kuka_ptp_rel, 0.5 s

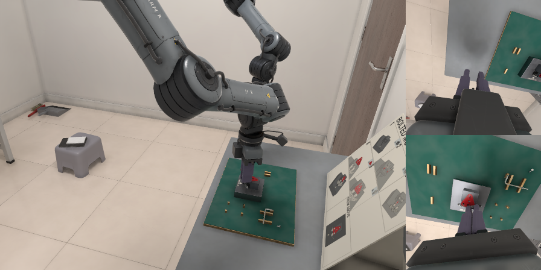R joints 37 15 -77 74 -67 -47 -68, 358 -43 71, 0 0 -100, 36 -93 0, 6. L joints 46 41 -85 96 -66 -34 136, 362 202 122, 0 0 -100, 0 -100 0, 20. Torso joints 654. Base. Camera 380 -804 629, -18 85 -49, 97 22 3

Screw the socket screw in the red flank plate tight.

R: PTP_REL {A1 -6.46, A2 -2.57, A3 11.03, A4 -1.64, A5 -1.70, A6 -8.20, A7 31.89}
R: GRIP(20.6)
L: PTP_REL {A1 0.06, A2 0.06, A3 0.05, A4 0.18, A5 -0.18, A6 0.01, A7 0.17}
SET_torso({t1 -1.1})
